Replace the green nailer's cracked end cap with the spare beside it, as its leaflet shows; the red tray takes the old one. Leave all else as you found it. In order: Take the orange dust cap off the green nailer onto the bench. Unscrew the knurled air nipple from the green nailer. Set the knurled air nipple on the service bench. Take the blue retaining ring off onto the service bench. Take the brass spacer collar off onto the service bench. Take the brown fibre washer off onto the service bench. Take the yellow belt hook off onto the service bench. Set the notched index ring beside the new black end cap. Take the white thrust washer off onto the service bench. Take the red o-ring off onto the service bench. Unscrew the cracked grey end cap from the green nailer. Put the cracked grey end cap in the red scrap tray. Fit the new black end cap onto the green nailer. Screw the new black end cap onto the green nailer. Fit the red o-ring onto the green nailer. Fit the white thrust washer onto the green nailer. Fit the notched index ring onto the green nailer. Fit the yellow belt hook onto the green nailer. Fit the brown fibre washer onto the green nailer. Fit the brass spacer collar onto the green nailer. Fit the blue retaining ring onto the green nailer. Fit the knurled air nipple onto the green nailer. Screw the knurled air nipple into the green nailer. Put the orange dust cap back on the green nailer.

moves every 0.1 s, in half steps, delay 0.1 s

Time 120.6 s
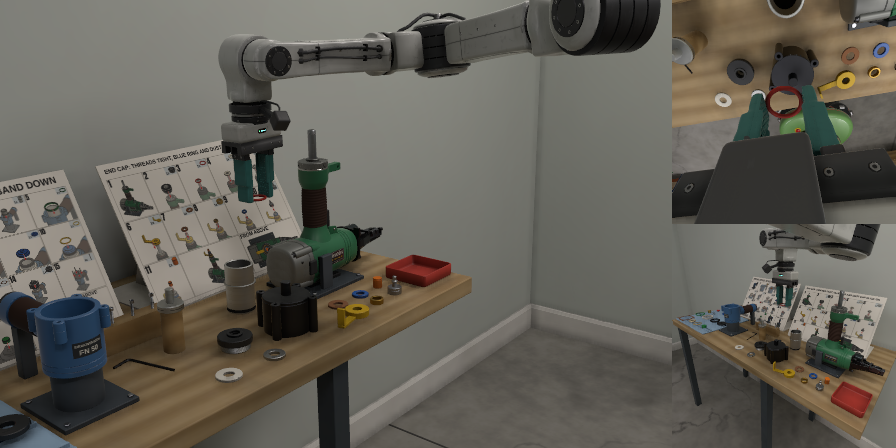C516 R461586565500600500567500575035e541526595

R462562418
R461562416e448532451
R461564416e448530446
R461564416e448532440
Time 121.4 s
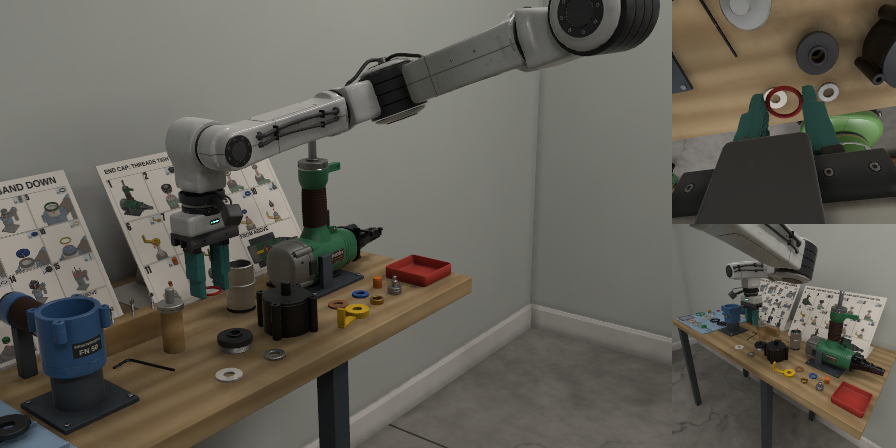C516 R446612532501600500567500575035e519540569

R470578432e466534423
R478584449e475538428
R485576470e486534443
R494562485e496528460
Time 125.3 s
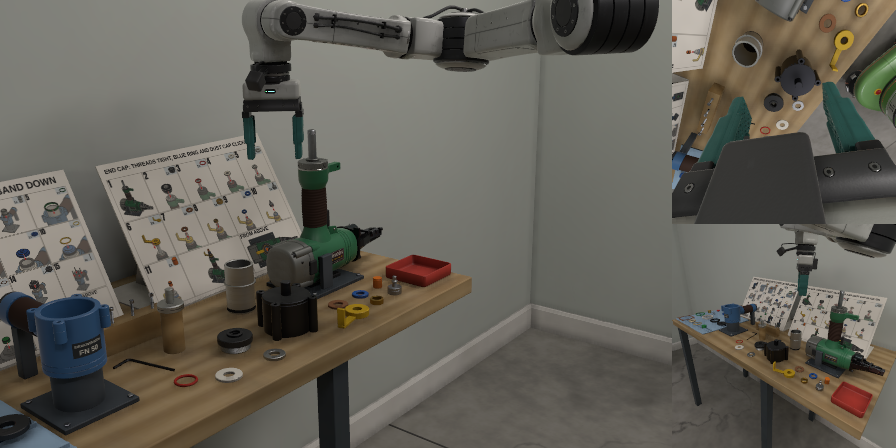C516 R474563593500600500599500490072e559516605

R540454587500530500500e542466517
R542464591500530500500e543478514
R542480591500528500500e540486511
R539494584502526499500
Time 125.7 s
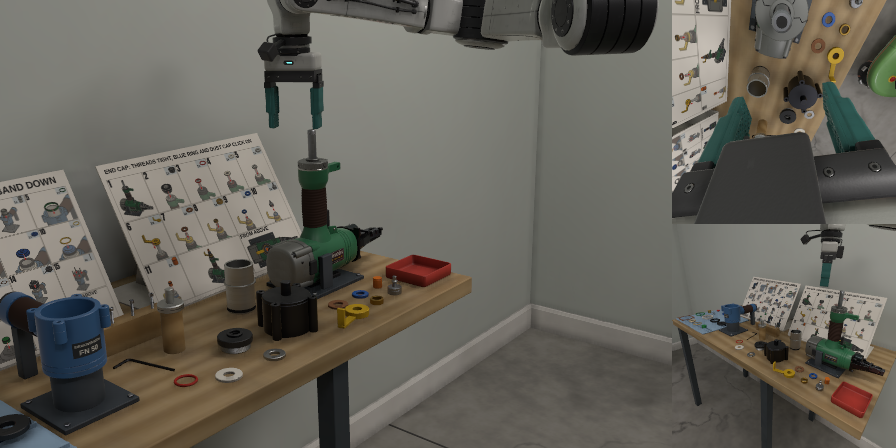C516 R483556612499600500595500468072e568511608

R530516563502522499500
R520538541500520500500
R510558522500520500500
R503572507500522500500
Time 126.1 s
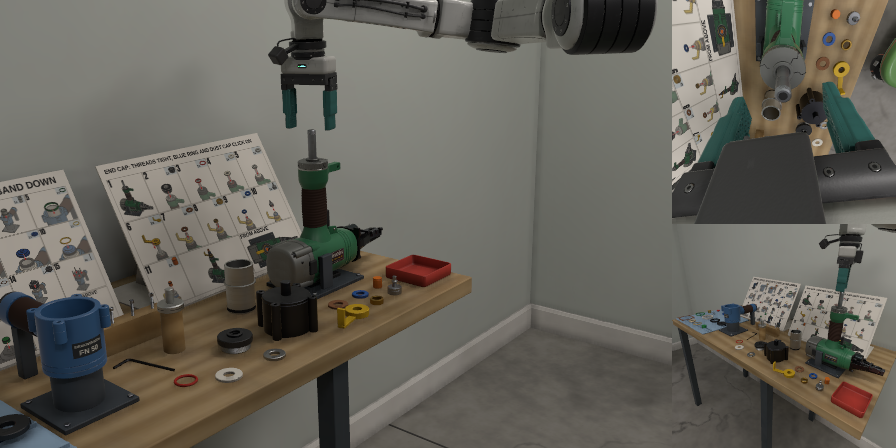C516 R487563622500600500588500453072e572515609

R500572500500520500500e503534497
R500560500500516500500e498528496
R500542500
R501528497
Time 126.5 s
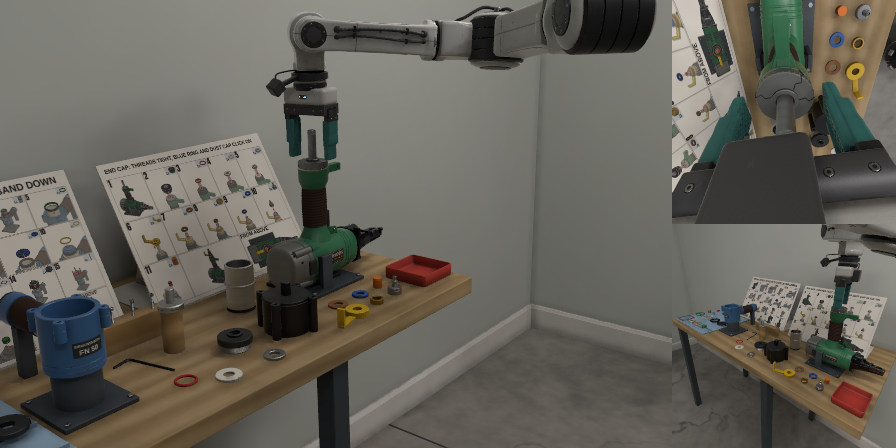C516 R487576622500600499582500443072e572522608

R502512499502502499500
hold
R499500498500500500500
R499500498500498500460
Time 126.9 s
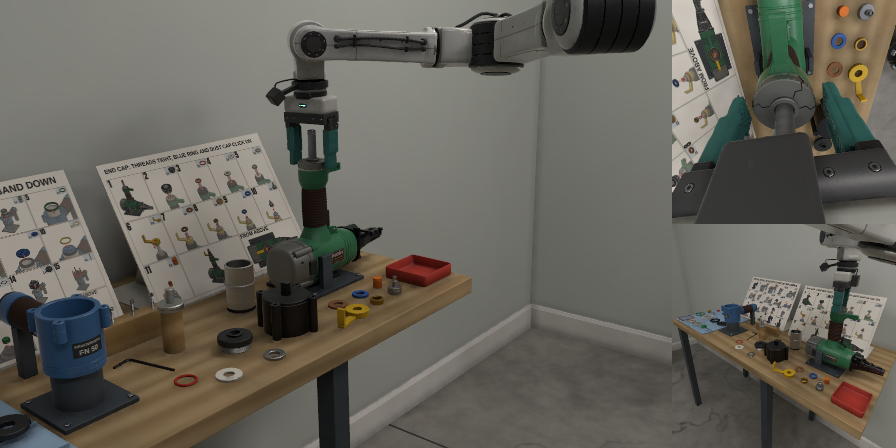C516 R487578622500600500582500443072e572523607

R500500500500500500460
R500498500500500500460
hold
hold
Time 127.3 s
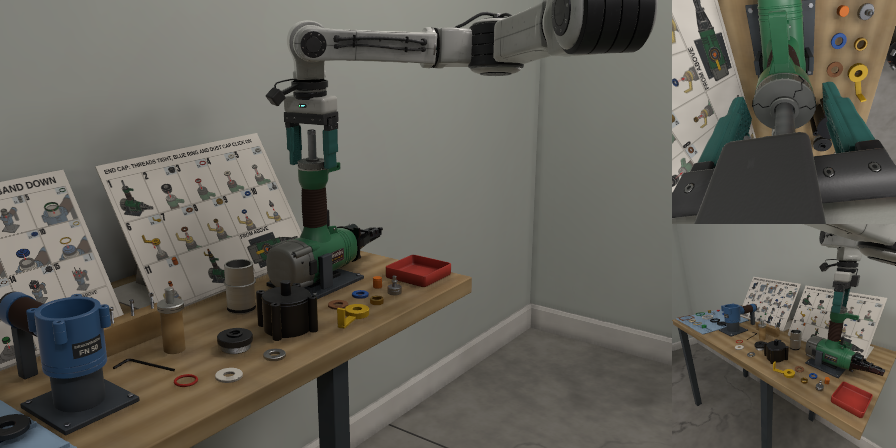C516 R487578622500600500582500443072e572523607

hold
R500500500500500500460
R500500500500500500460
R500500500500496500490
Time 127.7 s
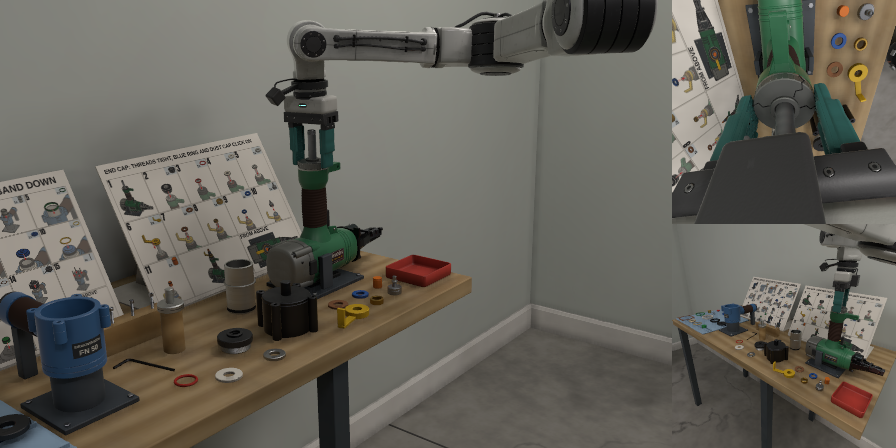C516 R487578622500600500582500443057e572523607

R500500500500478500490
R500500500500454500490
R500500500500426500500e505488502
R500500500500404500500
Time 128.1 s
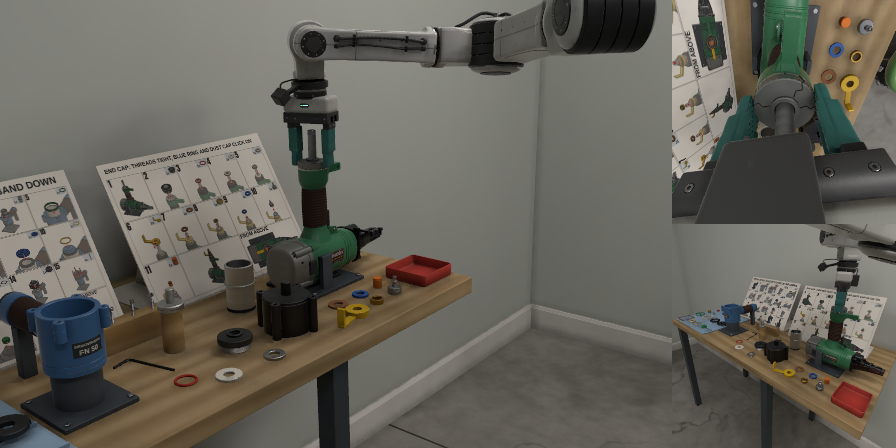C516 R487578622500600500596500471057e572522608

R500500500500394500500e503482503
R500500500500392500500
R502500499500392500500
R502500499500392500500e501492502
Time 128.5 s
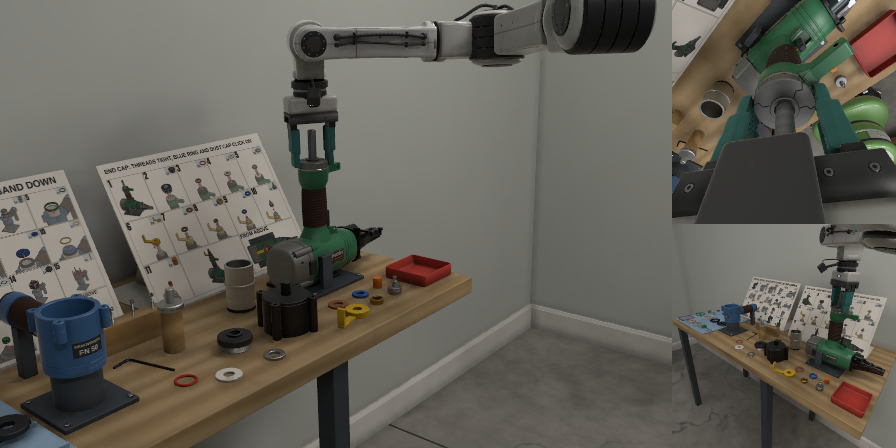C516 R487578622500600500588500548057e572519608

R502500499500392500500
R502500499500394500500e499484503
R502500499500394500500
R502500499500392500500
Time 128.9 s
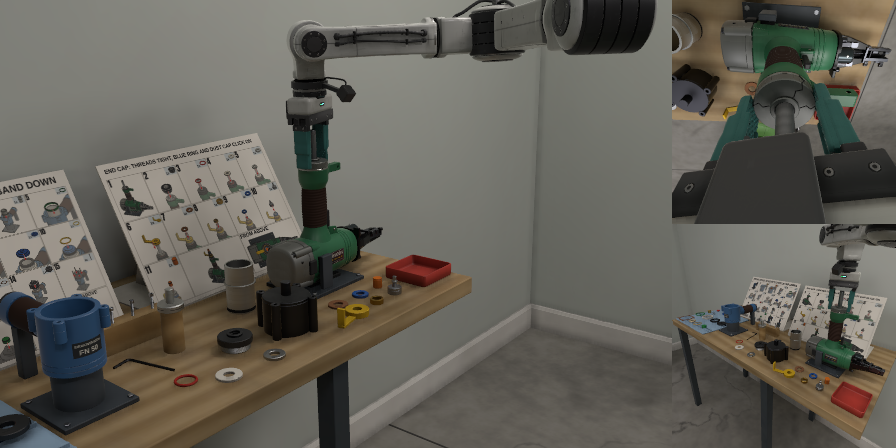C516 R487578622500600500528500596057e572517608

R502500499500392500500e503492501
R502500499500394500500
R502500499500394500500
R502500499500392500500e496492502
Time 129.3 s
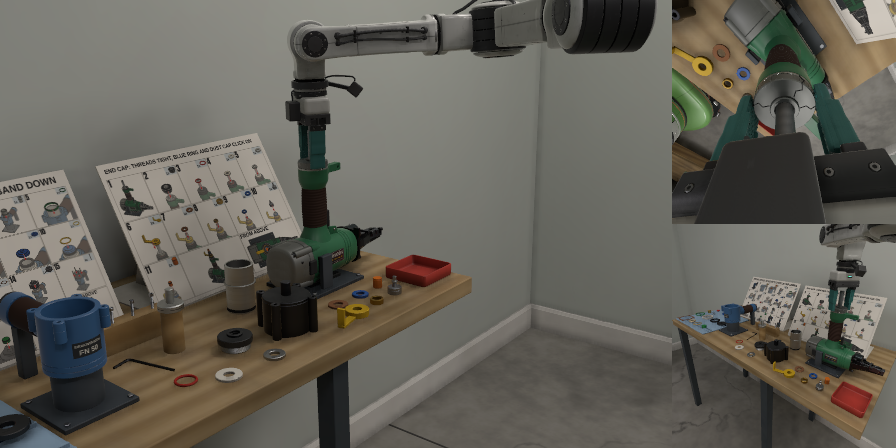C516 R487578622500600500451500587057e572515609

R502500499500392500500
R500500500500392500500e498490501
R500500500500394500500
R500500500500394500500
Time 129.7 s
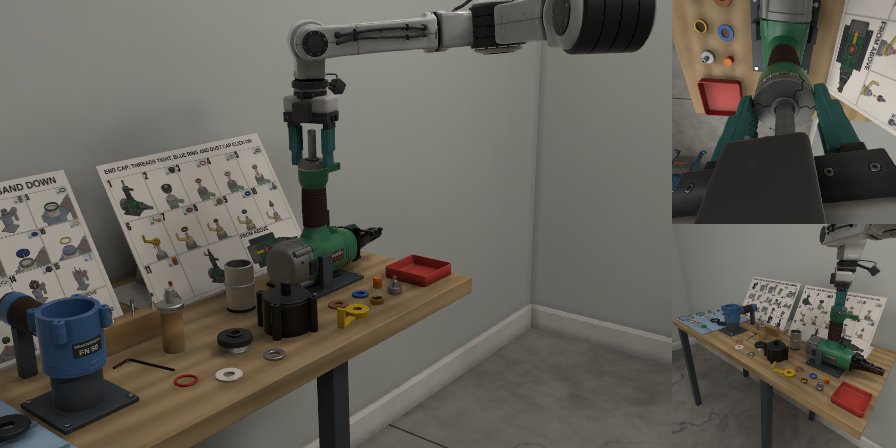C516 R487578622500600500404500526057e572513609

R501500502500392500500e498490501
R501500502500392500500
R500500500500394500500
R500500500500394500500e500492500
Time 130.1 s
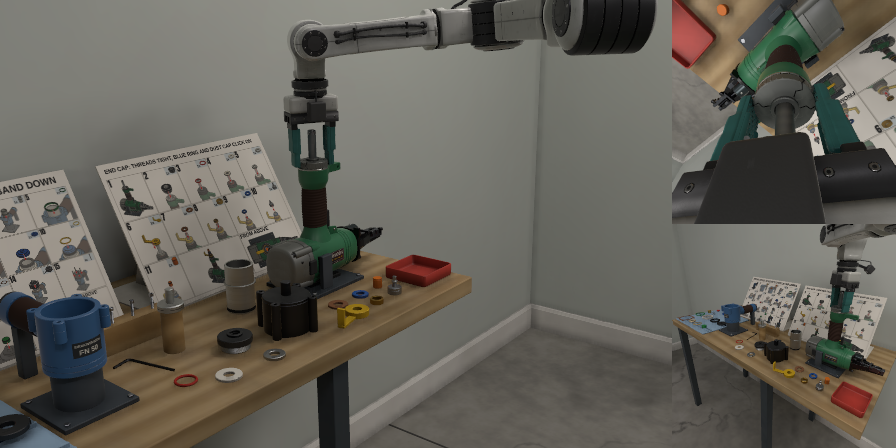C516 R487577622500600500413500450057e572512609

R500500500500392500500
R500500500500396500500
R500500500501414502500
R500500500501438502500e498496501
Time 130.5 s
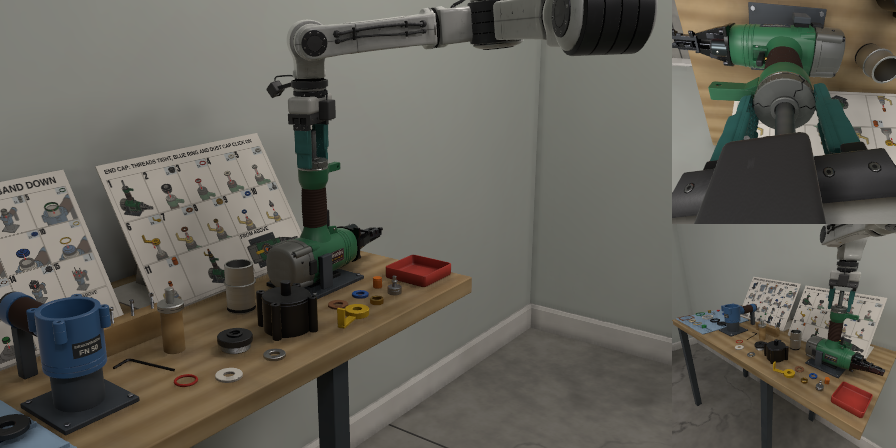C516 R487577622500600500469500405057e572512609

R500500500500466500500
hold
hold
hold
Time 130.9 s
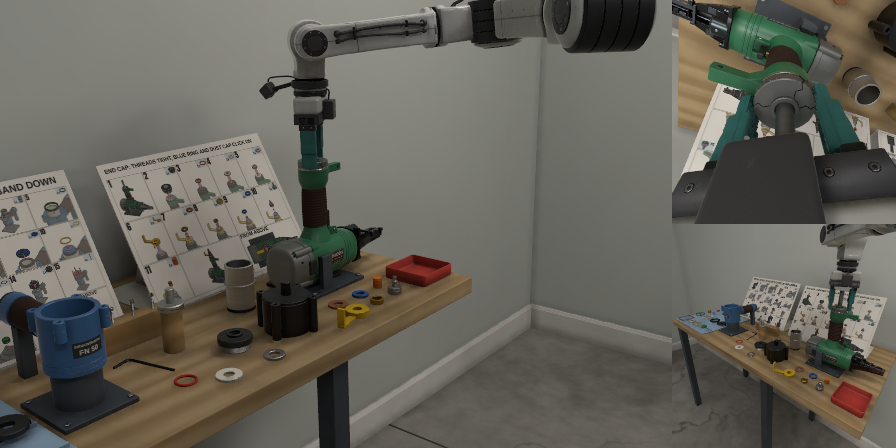C516 R487577622500600500484500401057e572511609

R500500500500500500514
R500500500500500500510
hold
hold
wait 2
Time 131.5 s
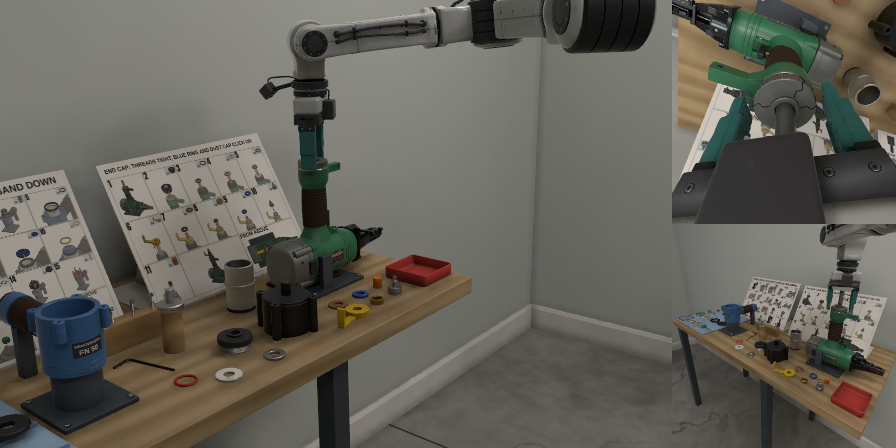C516 R487578622500600500484500401070e572511609

R500498500500514500500
R500498500500534500500
R500500500500560500500
R500500500500588500500e500502500
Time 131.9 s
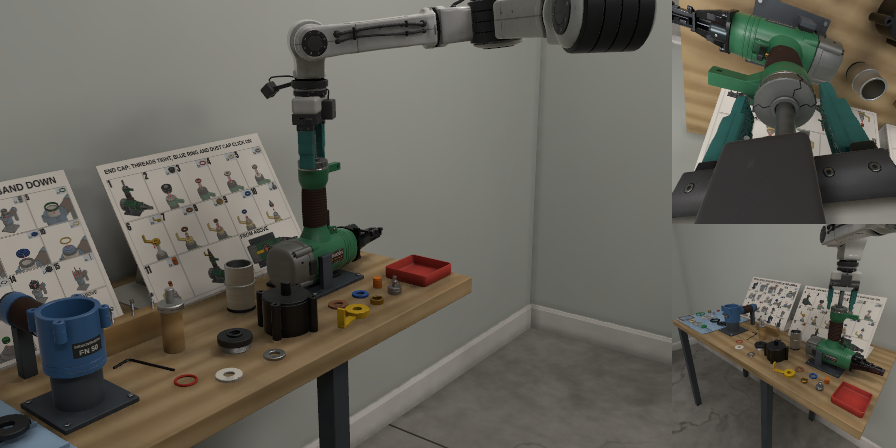C516 R487577622500600500467500406067e572512609

R502500499500604500500
R502498499500608500500e498502501
R500500500500608500500
R500500500500610500500e500504500
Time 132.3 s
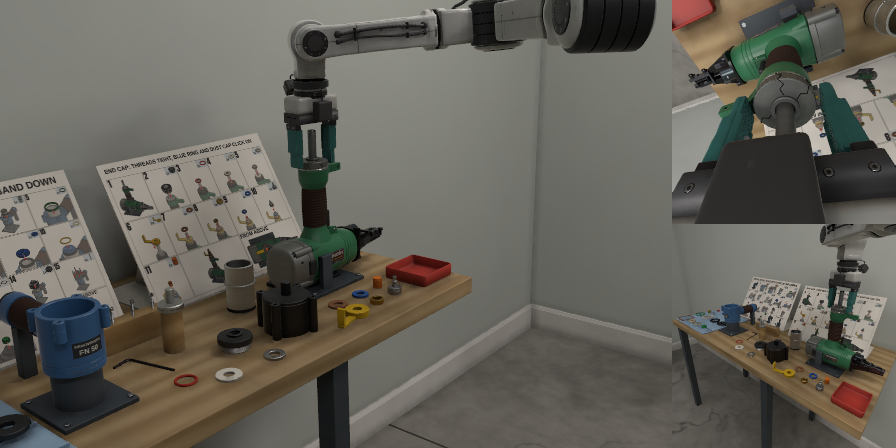C516 R487577622500600500407500463067e572513609

R501500497500610500500
R500498500500608500500e500504500
R500500500499608498500
R500498500499610498500e497502499
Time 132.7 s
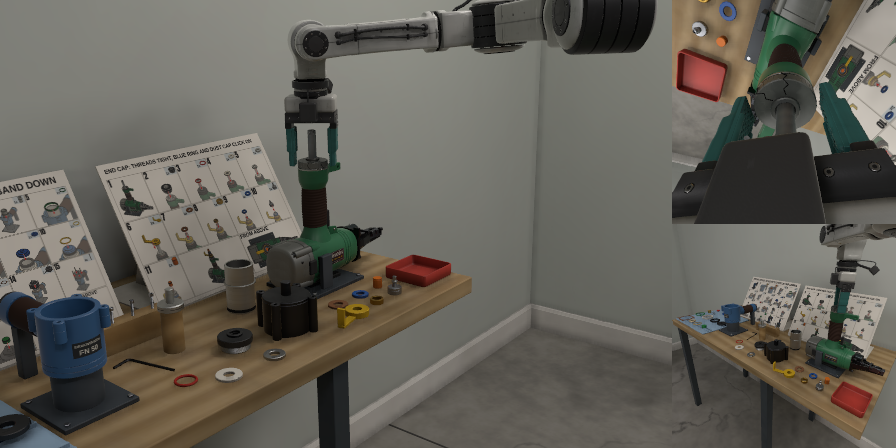C516 R487578622500600500405500532067e572514609

R499498498500610500500
R500498500500608500500
R500500500500608500500e502508499
R500500500500610500500
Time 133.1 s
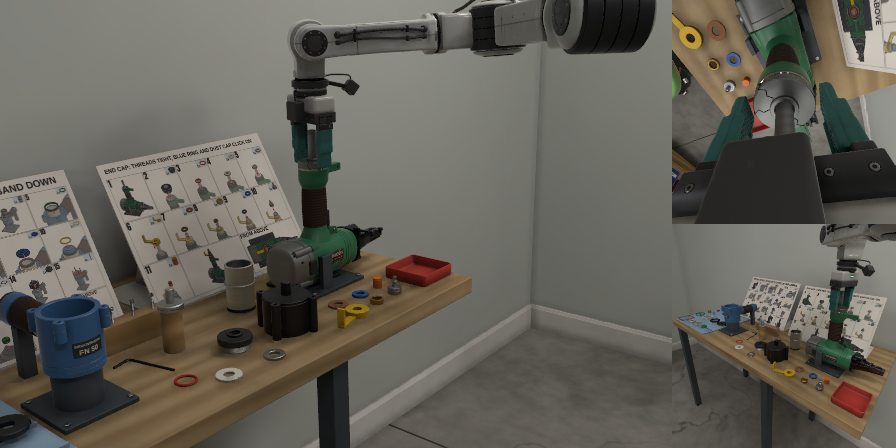C516 R487577622500600500458500591067e572516609

R502500499500610500500e500504500
R502500499500608500500
R500498500500608500500
R500500500500610500500e497510499
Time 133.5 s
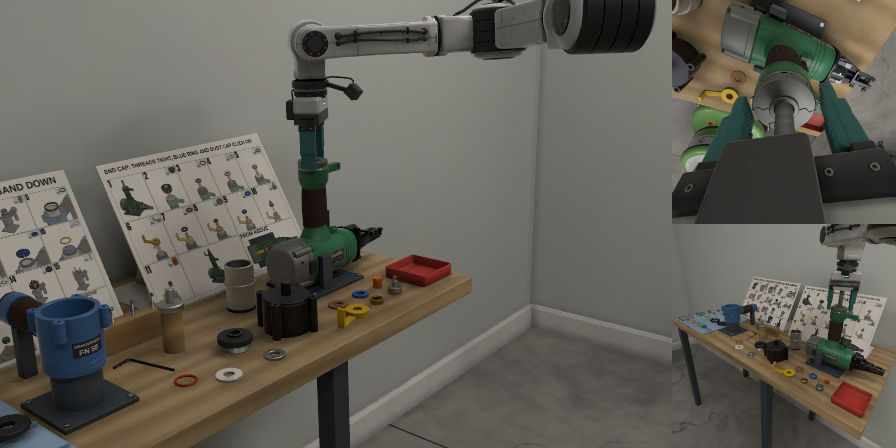C516 R487577622500600500546500589067e572518608

R500500500500610500500
R499500498500608500500e497506499
R499500498500608500500
R500498500500610500500e499510498
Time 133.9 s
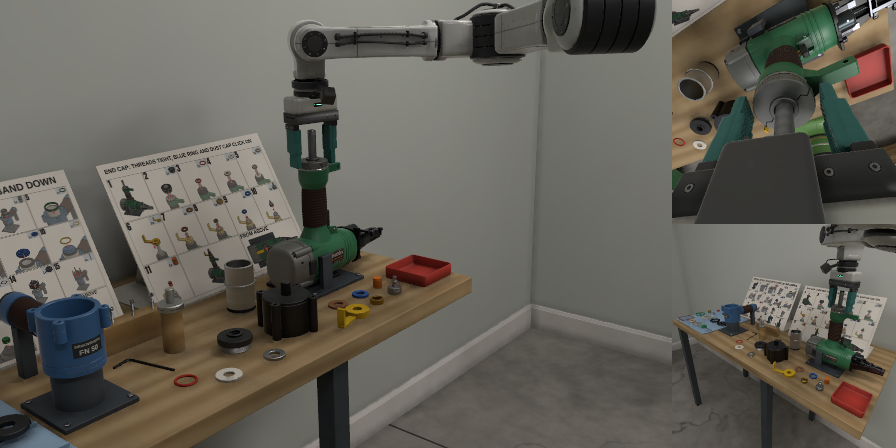C516 R487578622500600500593500538067e572519608

R502498499498610501500
R502500499498608501500e497512499
R500500500500608500500
R500498500502610499500e499508498
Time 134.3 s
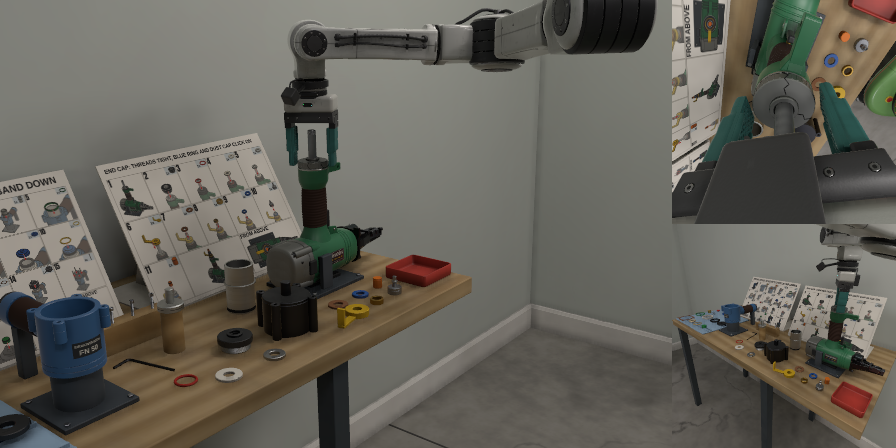C516 R487577622500600500587500450067e572522608

R500500500500598500500
R500500500500576500500
R500500500500548500500
R500498500500520500500
